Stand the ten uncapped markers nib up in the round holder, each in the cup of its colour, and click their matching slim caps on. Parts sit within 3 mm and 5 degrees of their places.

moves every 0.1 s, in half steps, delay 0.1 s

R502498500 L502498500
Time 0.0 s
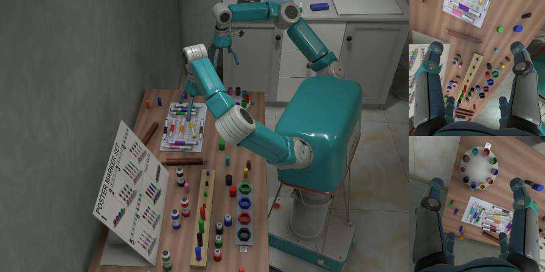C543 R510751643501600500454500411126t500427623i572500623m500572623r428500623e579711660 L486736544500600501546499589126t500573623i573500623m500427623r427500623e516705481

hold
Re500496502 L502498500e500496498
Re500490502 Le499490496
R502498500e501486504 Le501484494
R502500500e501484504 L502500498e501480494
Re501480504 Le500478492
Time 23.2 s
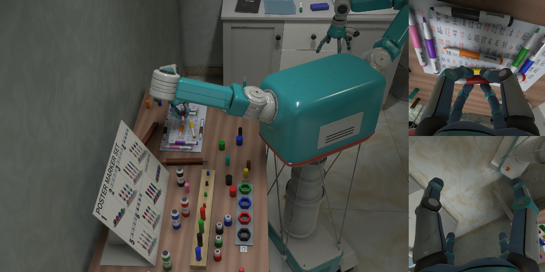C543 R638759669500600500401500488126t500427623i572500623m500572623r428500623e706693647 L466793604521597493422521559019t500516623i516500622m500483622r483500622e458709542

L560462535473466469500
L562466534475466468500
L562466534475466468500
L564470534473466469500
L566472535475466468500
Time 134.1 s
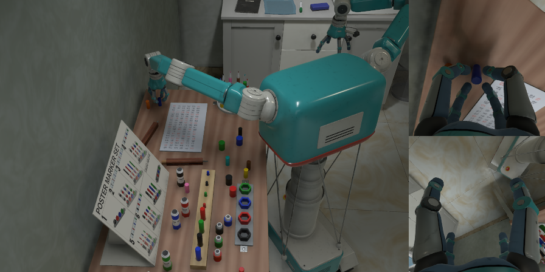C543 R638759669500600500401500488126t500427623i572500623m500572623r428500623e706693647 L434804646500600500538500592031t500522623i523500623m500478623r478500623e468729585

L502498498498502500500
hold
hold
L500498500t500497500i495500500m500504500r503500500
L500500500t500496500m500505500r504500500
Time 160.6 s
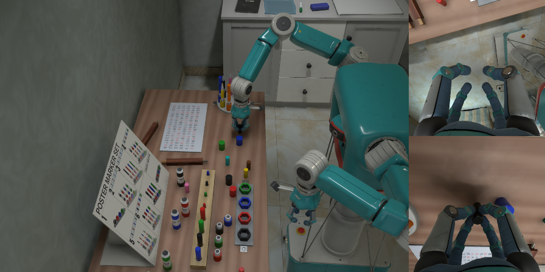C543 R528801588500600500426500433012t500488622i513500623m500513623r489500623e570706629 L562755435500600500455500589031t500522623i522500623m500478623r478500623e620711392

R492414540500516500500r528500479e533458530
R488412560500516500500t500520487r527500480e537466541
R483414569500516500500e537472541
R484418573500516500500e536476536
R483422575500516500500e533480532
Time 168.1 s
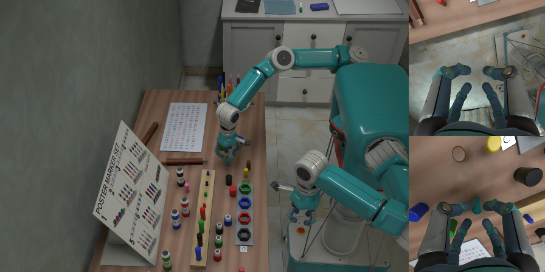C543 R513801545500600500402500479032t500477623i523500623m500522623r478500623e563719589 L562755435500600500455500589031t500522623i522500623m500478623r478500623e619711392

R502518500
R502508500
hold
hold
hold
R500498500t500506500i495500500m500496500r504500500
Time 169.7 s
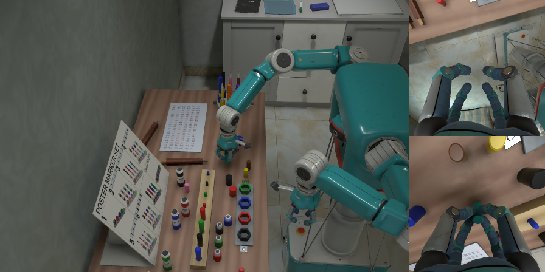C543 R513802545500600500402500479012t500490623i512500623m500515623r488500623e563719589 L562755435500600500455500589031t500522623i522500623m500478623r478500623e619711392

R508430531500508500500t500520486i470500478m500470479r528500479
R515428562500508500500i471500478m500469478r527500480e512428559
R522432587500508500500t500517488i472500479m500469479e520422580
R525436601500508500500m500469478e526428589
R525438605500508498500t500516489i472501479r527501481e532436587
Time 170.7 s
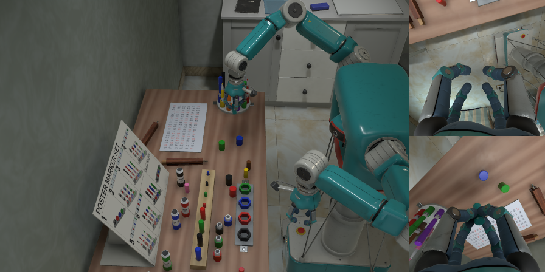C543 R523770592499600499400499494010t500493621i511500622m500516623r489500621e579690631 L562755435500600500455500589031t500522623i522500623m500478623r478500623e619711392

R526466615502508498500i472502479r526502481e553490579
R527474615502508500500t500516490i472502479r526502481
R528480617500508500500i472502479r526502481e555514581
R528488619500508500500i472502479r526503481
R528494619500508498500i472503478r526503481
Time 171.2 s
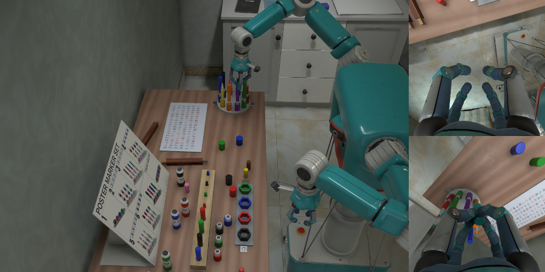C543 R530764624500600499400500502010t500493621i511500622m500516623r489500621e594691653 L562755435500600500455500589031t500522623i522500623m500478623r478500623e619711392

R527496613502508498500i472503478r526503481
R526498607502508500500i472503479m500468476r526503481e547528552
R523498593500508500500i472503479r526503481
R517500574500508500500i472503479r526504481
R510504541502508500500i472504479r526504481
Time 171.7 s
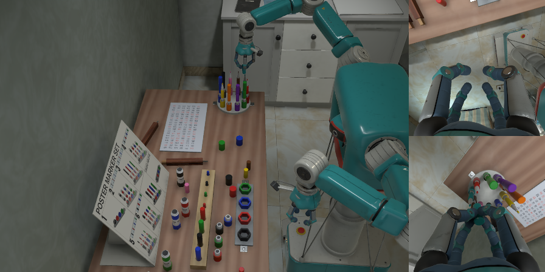C543 R536764649500600499400501509010t500493621i511500622m500516623r489500621e604696664 L562755436500600500455500589031t500522623i522500623m500478623r478500623e619711392

R506510517502508500500t500515490i472504479m500467476r526504482
R501508506500506500500i472504479r526504482
Ri472504479r526504482
Ri472504479r526504481
Ri472504479m500467475r526504481
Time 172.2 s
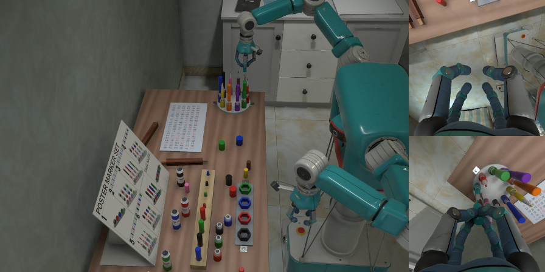C543 R537766653501600500401501514010t500493621i511500622m500516623r489500622e606698666 L562755435500600500455500589031t500522623i522500623m500478623r478500623e619711392

R502500498500500502500i472504479r526504481
R505508497500500508500i472504479r526505481
R508518498497500513500i472505479r526505482
R508528498t500514491i472505479r526505482
R504534499499500504500i472505479r526505482
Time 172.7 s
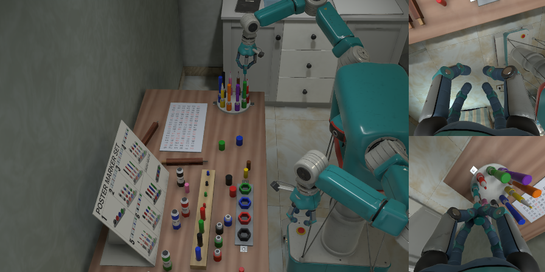C543 R538770652494600498401495514010t500493622i511500622m500516623r489500622e609700668 L563755435500600500455500589031t500522623i522500623m500478623r478500623e619711392

R500536498i472505479r526505482
R500534500i472505479r526505482
R502526500i472505479m500467474r526505481
R502518500i472505478r526505481
R502512500i472505478r526505481
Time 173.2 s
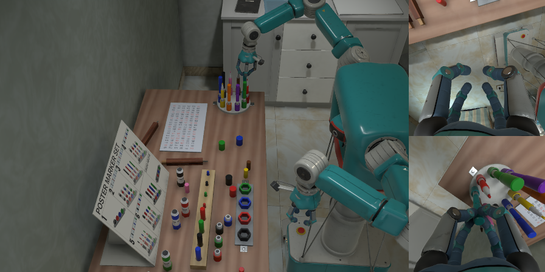C543 R537778652494600498401494514010t500493622i511500622m500516623r489500622e608702669 L562755435500600500455500589031t500522623i522500623m500478623r478500623e619711392

R502514500i472505479r526505482
R502520502t500513492i472505479r526506482
R502524502i472505479r526506482
R502530502t500518487m500469479r527500480
R502534502
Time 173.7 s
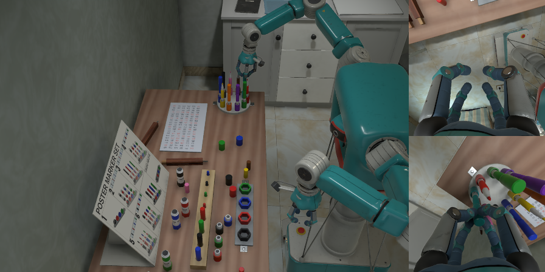C543 R537779652492600498401492514010t500493621i510500622m500516622r489500621e608703669 L563755435500600500455500589031t500522623i522500623m500478623r478500623e620711392

R503534504
hold
hold
R503522504t500509495i485500492m500483492r515500492
R503512504t500500501i499500500m500499500r501500500
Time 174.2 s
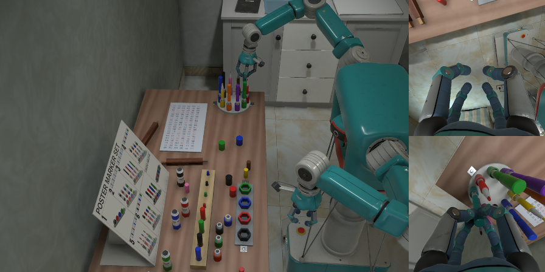C543 R537779652491600499401492514010t500494621i510500621m500517622r489500621e608703669 L563755435500600500455500589031t500522623i522500623m500478623r478500623e619711392

R503502504t500498500i501500500m500501500r499500500
R502490502t500497500i502500500m500502500r497500500
R502476502t500497500i503500500m500502500r497500500
R501462496t500490501i508500500m500507500r492500501
R500460471500496498500t500489501i509500500r491500501
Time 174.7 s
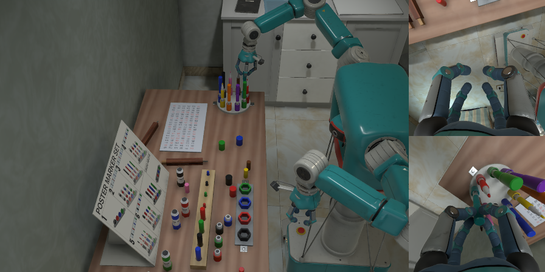C543 R537776652494600498401494514018t500489622i514500622m500520623r485500621e608702669 L562755435500600500455500589031t500522623i522500623m500478623r478500623e619711392

R499466443502492498500t500491501i507500501m500503500r494500501
R496476411502490498500t500495501i504500501m500499500r497500501
R496484389500490500500
R496486380500488500500e453476459
R496488378500488498500t500499500i501500500e449472449
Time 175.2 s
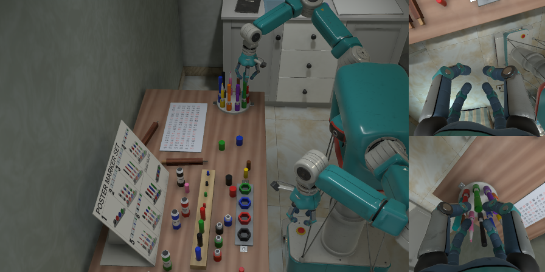C543 R536769628495600498400495504032t500478623i522500623m500523623r478500623e601697662 L562755435500600500455500589031t500522623i522500623m500478623r478500623e619711392

R498494378500490498500
R498498380500490500500
R496502380500490500500
R496506380502490498500e442488424
R496512380502490498500e442492418
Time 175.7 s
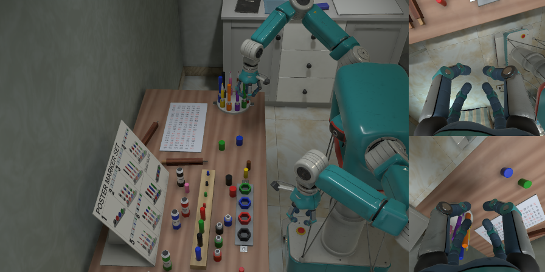C543 R536769598496600499400496496032t500477623i523500623m500523623r478500623e588693649 L563755435500600500455500589031t500522623i522500623m500478623r478500623e619711392

R496516380500490500500e446500415
R496522382500490500500e450510414
R497526384500488498500e453516410
R497530384500488498500e457522407
R495532387500490500500e462528404
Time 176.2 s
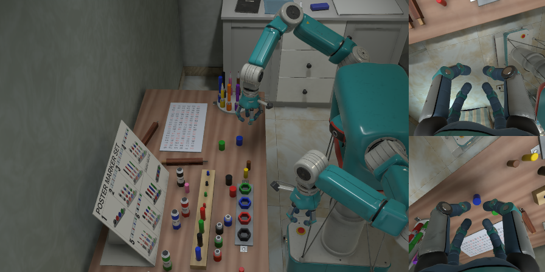C543 R534775566498600499401498485032t500477623i523500623m500523623r478500623e574694625 L562755435500600500455500589031t500522623i522500623m500478623r478500623e619711392

R496532389500490500500e468534404
R497532395500490500500e475538409
R500534418500490500500e481540426
R499536445500488500500e487536447
R498532472500488500500e492528471
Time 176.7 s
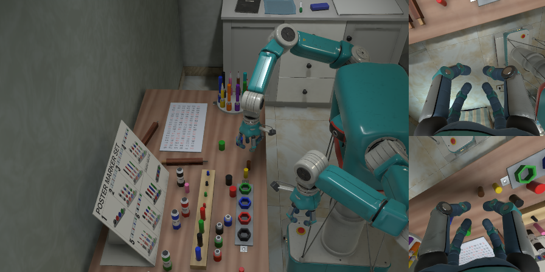C543 R534785539499600500403499476032t500477623i523500623m500523623r478500623e566703600 L562755435500600500455500589031t500522623i522500623m500478623r478500623e620711392

R500524492500490500500e494520489
R502512500e498508498
R502502502
hold
hold
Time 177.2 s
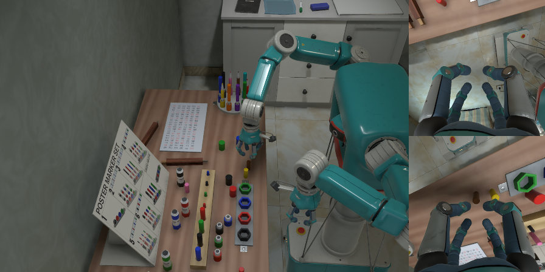C543 R534790537500600500404500470032t500477623i523500623m500523623r478500623e565708596 L562755435500600500455500589031t500522623i522500623m500478623r478500623e620711392

R500512502
R500528502
R500540502
R500544502
R502542502
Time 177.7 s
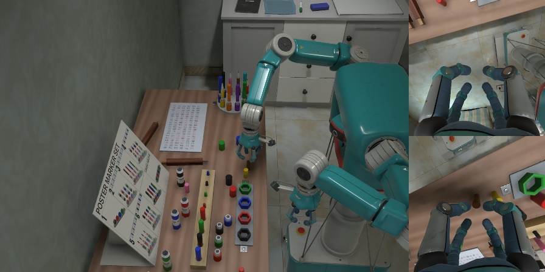C543 R533798538500600500404500471032t500477623i523500623m500523623r478500623e563713595 L562755435500600500455500589031t500522623i522500623m500478623r478500623e620711392

R502534500
R502526500
R502518500
R502508500
hold
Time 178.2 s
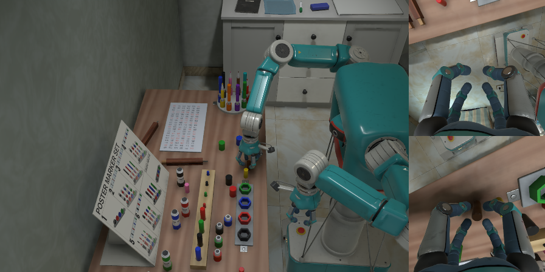C543 R534805538500600500404500471032t500477623i523500623m500523623r478500623e562717594 L562755435500600500455500589031t500522623i522500623m500478623r478500623e620711392

hold
R500500500t500504500i496500500m500496500r504500500
R500502500t500505500i495500500m500495500r505500500
Rt500505500m500495500r505500500
Rt500505500i495500500m500495500r505500500
R502498500t500505500i495500500m500495500r505500500
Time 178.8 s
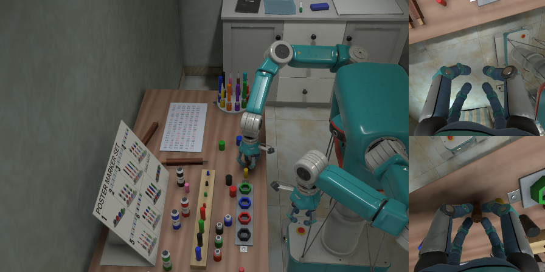C543 R533806538500600500404500471023t500483623i518500623m500518623r482500623e562718594 L562755435500600500455500589031t500522623i522500623m500478623r478500623e620711392

Rt500505500i495500500m500495500r505500500e502496498
R502496500t500505500i495500500m500495500r505500500
R500490500t500501500i495500500m500499500r505500500
R500478502t500504497i493500496m500492496r507500496
R501460504t500513492i481500488m500480488r519500488
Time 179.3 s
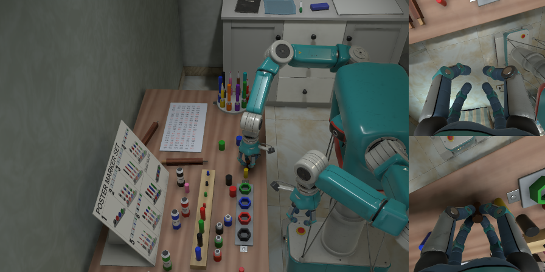C543 R533804538500600500404500471014t500487623i514500624m500515624r487500624e563716594 L562755435500600500455500589031t500522623i522500623m500478623r478500623e620711392

R502442512t500520487i472500479m500471480r528500479
R502428528t500521486i471500478m500470478r529500478e511452533
R500426559500500498500m500471479e516444558
R497428586t500520487i472500479
R498432600
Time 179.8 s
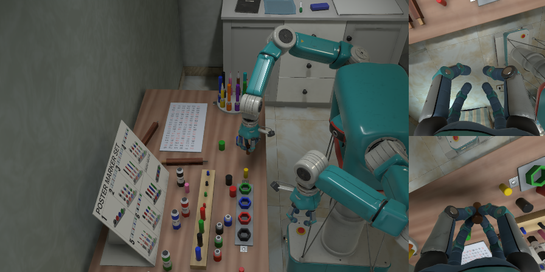C543 R533787550500600500404500471011t500489622i512500622m500513623r488500622e566703607 L562755435500600500455500589031t500522623i522500623m500478623r478500623e619711392

R499436604
R499436604e536464589
R499440604e541468583
R498444609e545476581
R498448611e547486578
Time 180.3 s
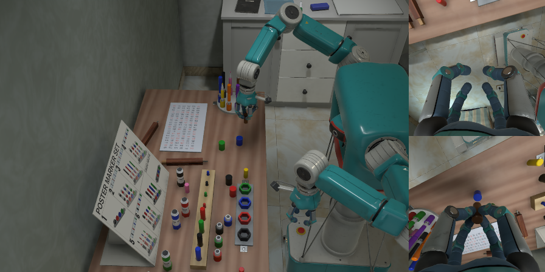C543 R532772575500600500404500470011t500489622i512500622m500513623r488500622e574696627 L562755435500600500455500589031t500522623i522500623m500478623r478500623e620711392

R498456611e545492572
R496462613e547496568
R497468617e548502566
R498476619e545510560
R498484619e541512553
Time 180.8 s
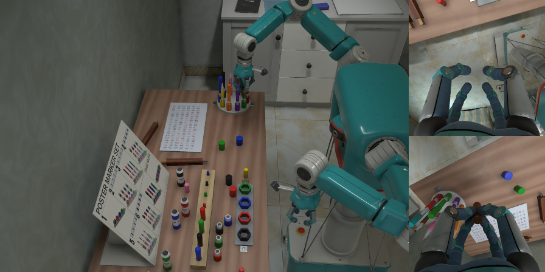C543 R531762607500600500404500470011t500489622i512500622m500513623r488500622e587694647 L562755435500600500455500589031t500522623i522500623m500478623r478500623e619711392

R498492619e540514547
R498498619e535518542
R498504621e530522537
R497506617e524520530
R498506611500500498500e517520523
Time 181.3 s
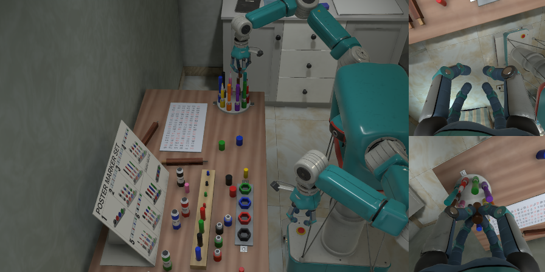C543 R530762642500600500404500470011t500489622i512500622m500513623r488500622e599699662 L562755435500600500455500589031t500522623i522500623m500478623r478500623e619711392

R499504594e511516516
R499506574
R498512541
R501516514
R500510502
